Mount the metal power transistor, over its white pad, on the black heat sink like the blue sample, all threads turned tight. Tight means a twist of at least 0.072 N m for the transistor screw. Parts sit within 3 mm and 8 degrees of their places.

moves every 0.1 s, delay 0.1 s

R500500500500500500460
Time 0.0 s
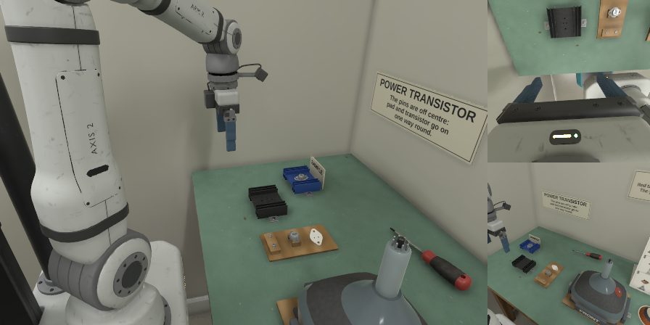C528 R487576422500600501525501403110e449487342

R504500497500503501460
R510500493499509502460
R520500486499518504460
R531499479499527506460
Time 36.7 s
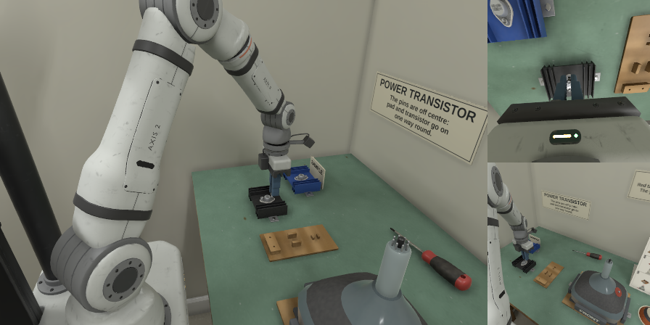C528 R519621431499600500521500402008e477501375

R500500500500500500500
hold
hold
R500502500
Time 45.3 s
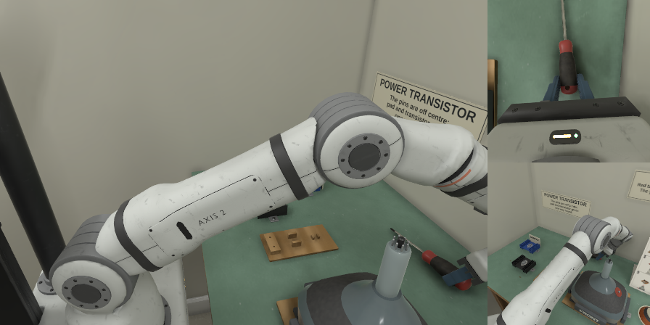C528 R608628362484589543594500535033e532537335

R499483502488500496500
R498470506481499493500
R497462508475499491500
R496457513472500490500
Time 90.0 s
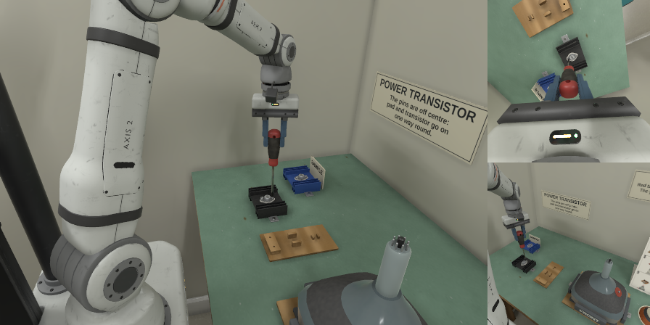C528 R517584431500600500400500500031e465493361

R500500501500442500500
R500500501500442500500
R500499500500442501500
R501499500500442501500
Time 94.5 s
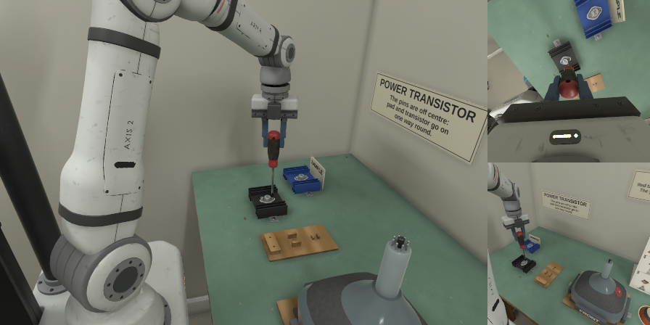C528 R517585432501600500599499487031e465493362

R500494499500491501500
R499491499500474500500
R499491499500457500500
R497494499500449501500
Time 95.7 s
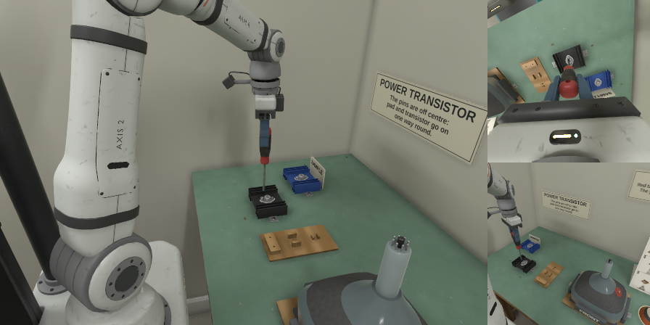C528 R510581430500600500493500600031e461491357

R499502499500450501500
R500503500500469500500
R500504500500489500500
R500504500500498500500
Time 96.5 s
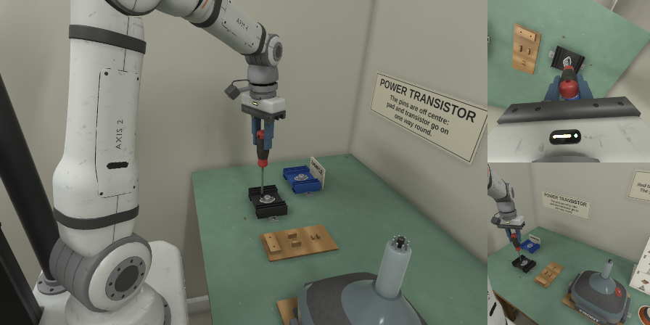C528 R510583429500600500443500582031e461491357

R499503501500555499500
R499503501500556499500
R500503501500556500500
R500503500501556500500
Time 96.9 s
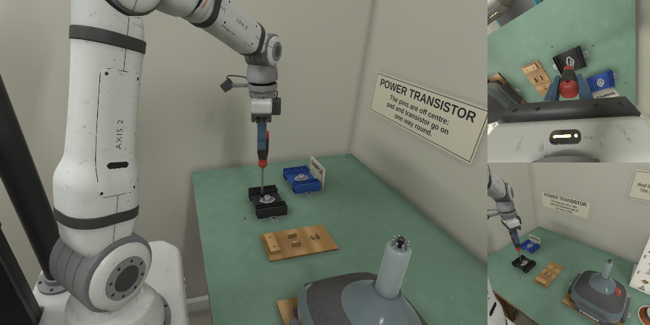C528 R509583430501600500519500598031e461491358

R500502500501556500500
R500502501500556500500
R501502501500556500500
R500502501500555500500
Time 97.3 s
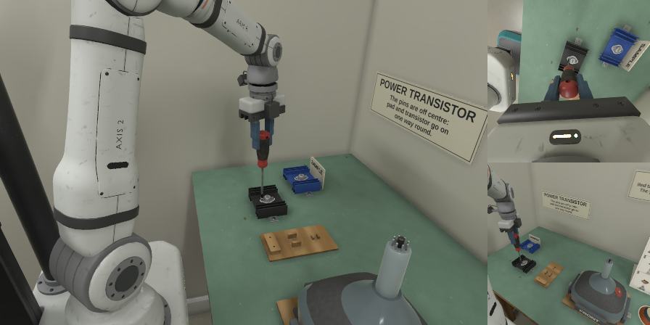C528 R510584430500600500585500552031e461491358

R500502500501555500500
R501502500500556500500
R501502500500556500500
R501502500500556500500
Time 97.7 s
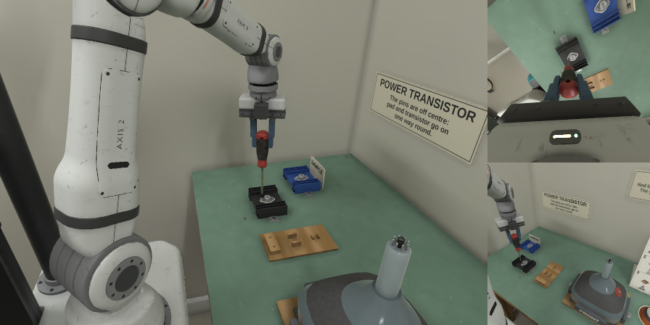C528 R510584430500600500596500473031e461491358

R500502500501556500500
R500502500501555500500
R500502500500555500500
R500502500500556500500
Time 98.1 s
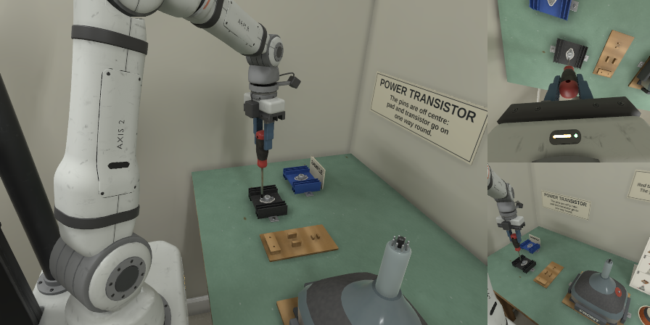C528 R510584430500600500545500411031e461491358

R500502499501556500500
R500502499501556500500
R500502500501556500500
R499502500500556500500
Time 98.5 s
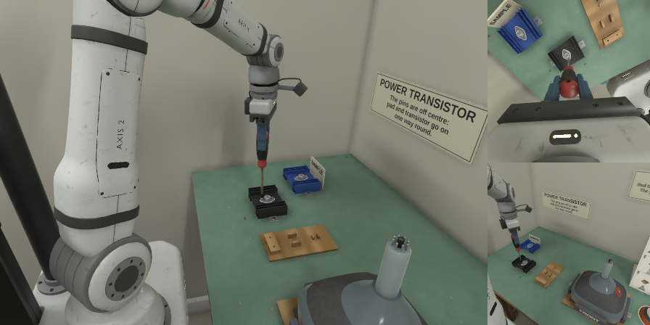C528 R510584430500600500465500406031e461491358

R499502500500555500500
R499502500501555500500
R499502500501556500500
R499502500501556500500
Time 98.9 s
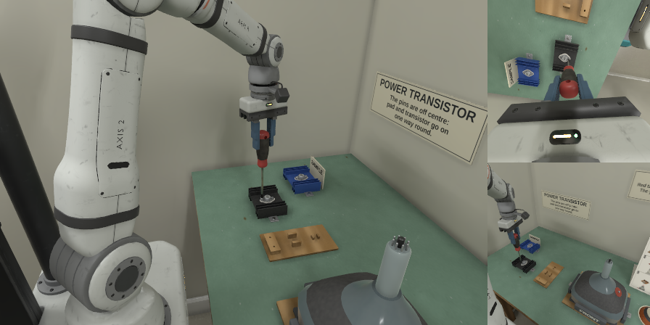C528 R510584429500600500408500462031e461491358

R499502500500552500500
R500502500500533500500
hold
R500502500
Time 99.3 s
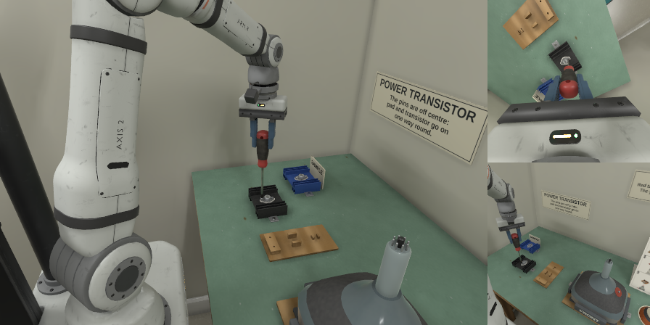C528 R510584429500600500404500529031e461491358

R500502500500501500500
hold
hold
R500499500
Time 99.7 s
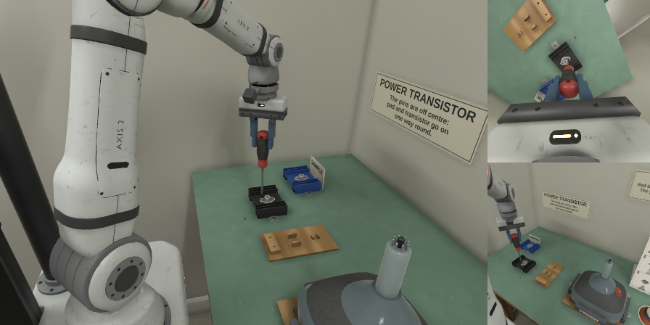C528 R510584429500600500405500531031e461491358

R500497500500496500500
R500497500500476500500
R500498500500454500500
R501499500500444501500
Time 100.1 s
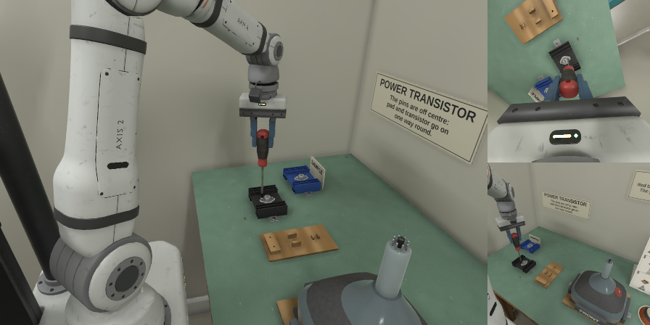C528 R510583429500600500400500507031e461491357

R501499500500442501500
R501500501500442501500
R500500501500442500500
R500500501500442500500
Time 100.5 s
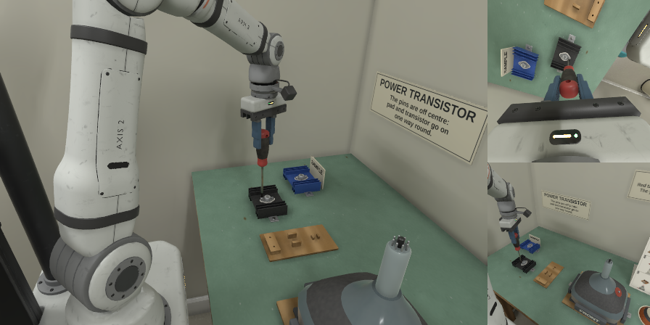C528 R510583430500600500430500428031e461491358

R500499500500442501500
R500499500500442501500
R500500501500443501500
R499500501500443500500
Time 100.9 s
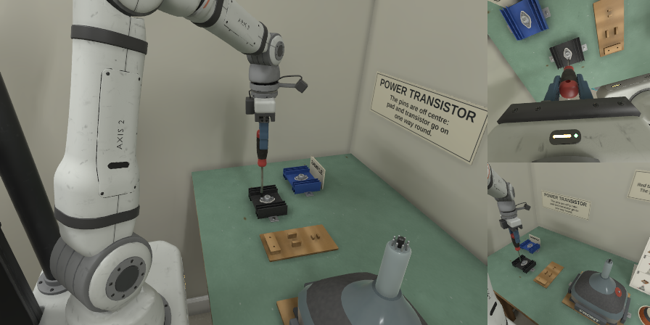C528 R510583430500600500509500400031e461491358

R499500501500442500500
R499499500500442500500
R500499500499442500500
R499500500499442500500
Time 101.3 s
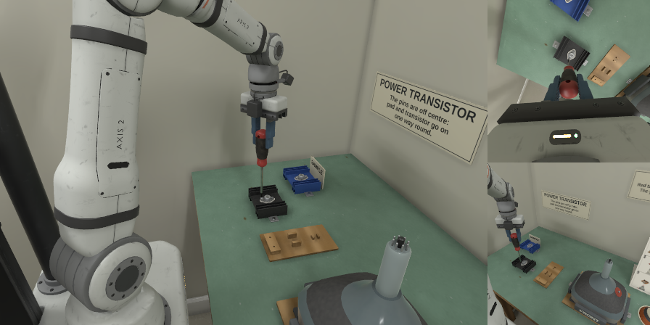C528 R510583430500600500582500442031e461491358

R499500500500442501500
R499500500500442501500
R500499499500442500500
R499499499500442500500
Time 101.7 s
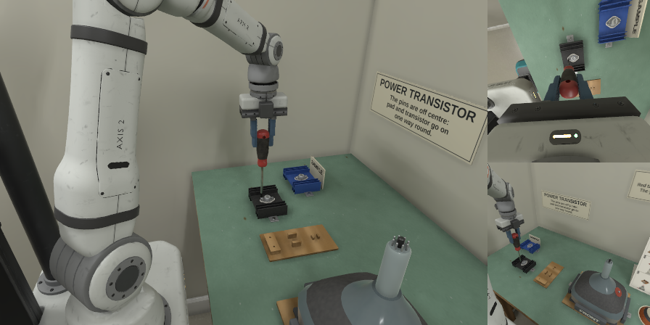C528 R510583430500600500597500526031e461491358

R499499499500442500500
R500500500500442501500
R500500500500446501500
R500502499500466500500
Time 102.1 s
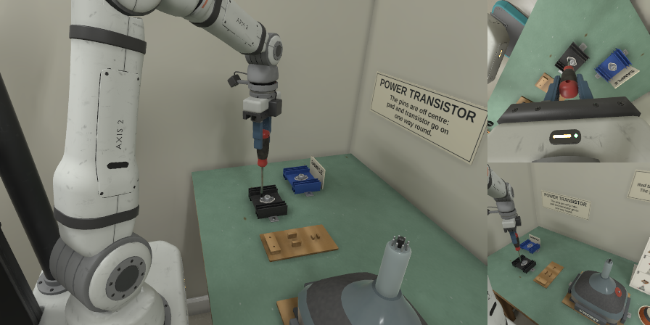C528 R509583430500600500543500590031e461491357

R500504499500492499500
R500503500500522500500
R500502501500545500500
R500502501500556500500
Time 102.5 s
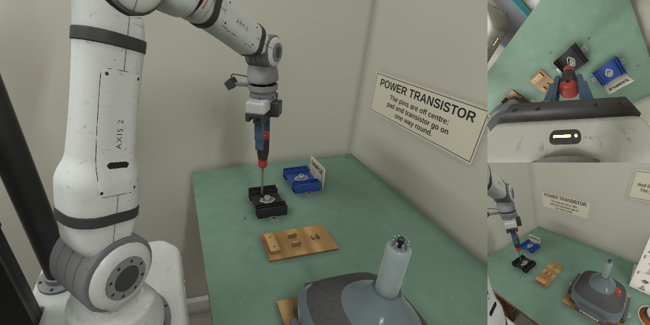C528 R510584430500600500547500588031e461491358

R500502501500559500500
R500502501500559500500
R500502500500559500500
R500502500501559500500
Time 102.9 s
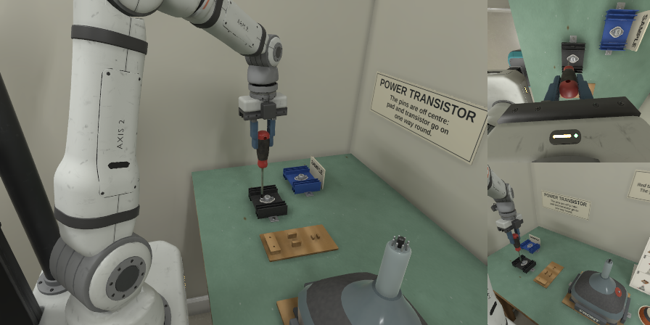C528 R510584430501600500597500522031e461491358

R501502500501559500500
R501502500500559500500
R500502500500559500500
R500502500501559500500
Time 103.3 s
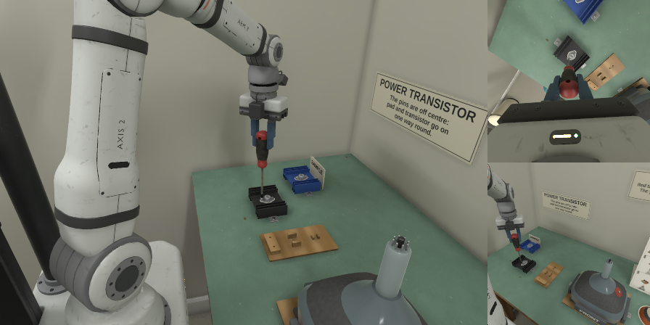C528 R510584430500600500580499440031e461491358

R500502500501559500500
R500502500501559500500
R500502499501559500500
R500502499501559500500
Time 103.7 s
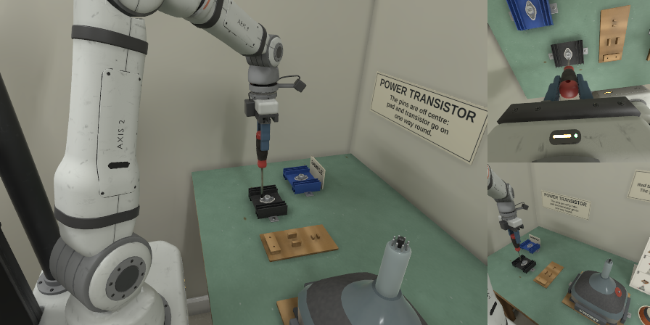C528 R510584430501600500506500400031e461491358

R500502500501559500500
R500502500500559500500
R500502500500559500500
R499502499501560500500
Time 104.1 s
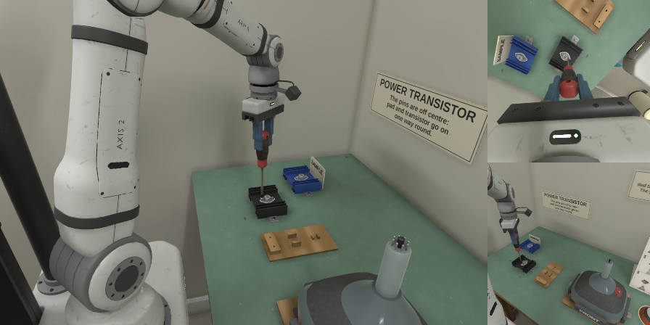C528 R510584430500600500428500431031e461491358

R499502499501560499500
R499502500500559499500
R500502500500555500500
R500502500501535500500
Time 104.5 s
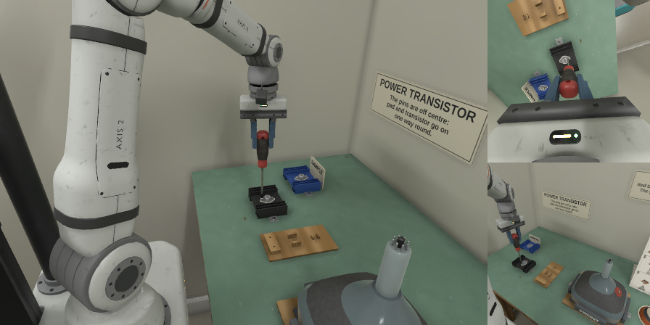C528 R510584429500600500401500511031e461491358

hold
R500502500500503500500
hold
R500502500
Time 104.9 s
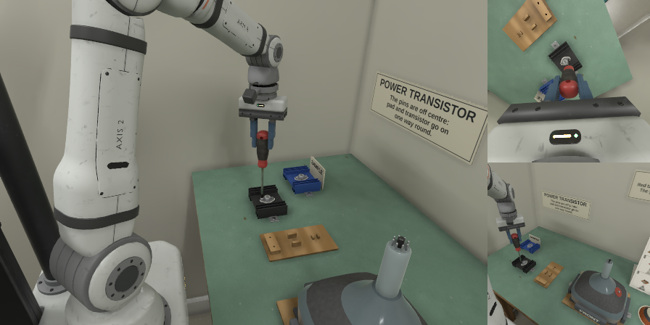C528 R510584429500600500405500531031e461491358

hold
R500499500500500500500
R500497500500496500500
R500497500500476500500
R500498500500454500500
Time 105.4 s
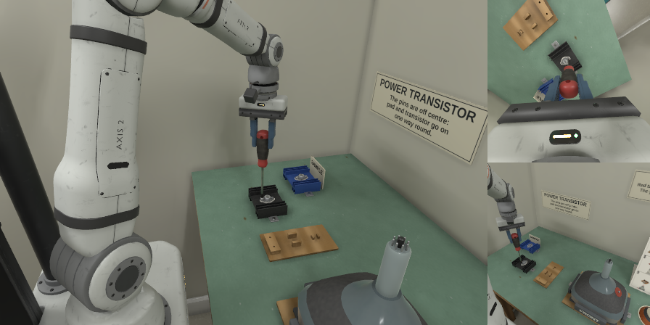C528 R510583429500600500403500524031e461491357

R500499500500444501500
R500499500500443501500
R501500501500443501500
R501500501500442500500
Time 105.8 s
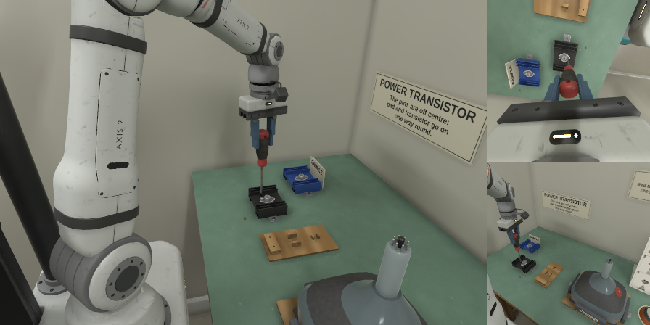C528 R510583429500600500416500445031e461491357

R501500501500442500500
R500499500500442501500
R500499500499442501500
R500500501500442500500
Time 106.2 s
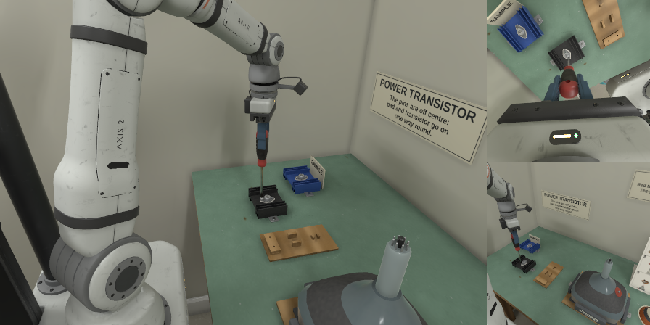C528 R510583430500600500488500401031e461491358

R499500501500442500500
R499500500500442501500
R499499500500442501500
R500499500500442500500
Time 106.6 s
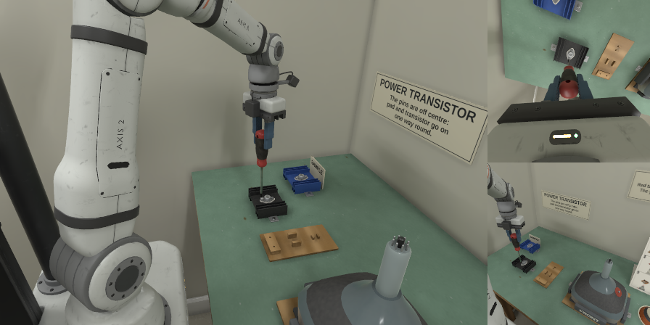C528 R510583430500600500568500427031e461491358

R499499500500442500500
R499500500499442500500
R499500500499442500500
R499500500500442501500
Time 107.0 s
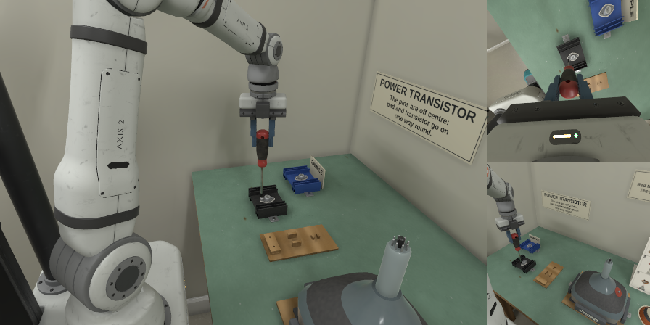C528 R510583430500600500600500504031e461491358

R499500500500442501500
R500500499500442500500
R500499499500442500500
R500499499500446501500
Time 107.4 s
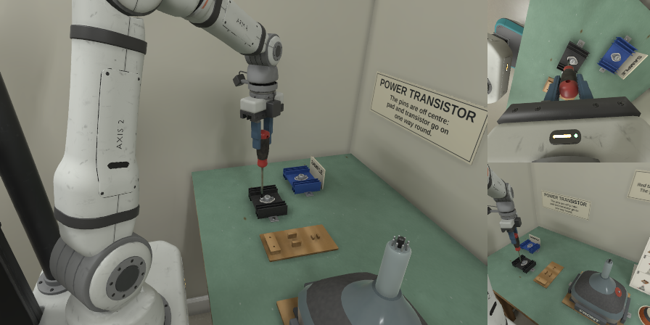C528 R509583430500600500561500579031e461491358

R500502500500467500500
R500504500500492500500
R499503500500522500500
R500501500500546500500
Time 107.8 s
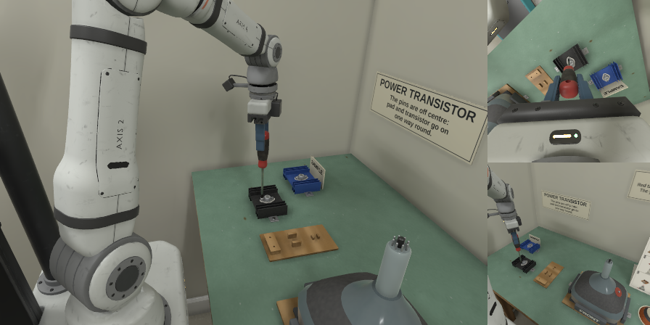C528 R509584430500600500531500595031e461491358

R500501500500556500500
R500502500500558500500
R500502500500559500500
R500502501500559500500
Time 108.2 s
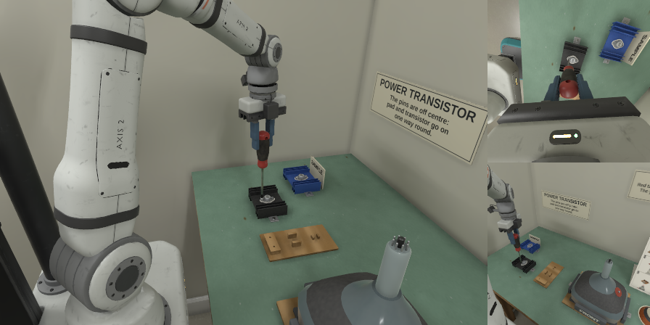C528 R510584430501600500591499542031e461491358

R500502500500558500500
R500502500500558500500
R500502500501559500500
R501502500501559500500
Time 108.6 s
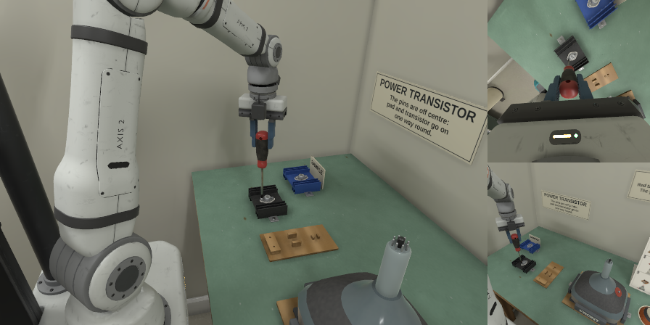C528 R510584430501600500591499458031e461491358

R500502500501559500500
R500502500501559500500
R500502500501558500500
R500502499501558500500
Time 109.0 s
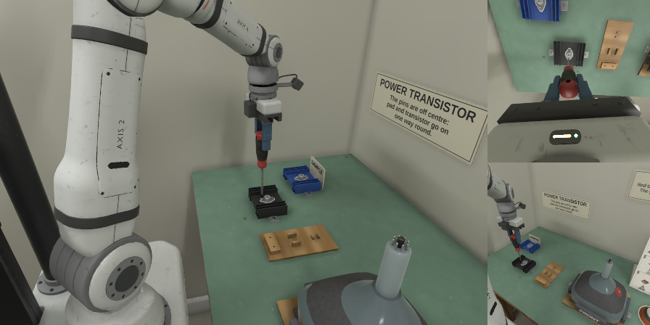C528 R510584430501600500526499404031e461491358

R500502499501559500500
R500502499501559500500
R500502500501559500500
R499502500500559500500
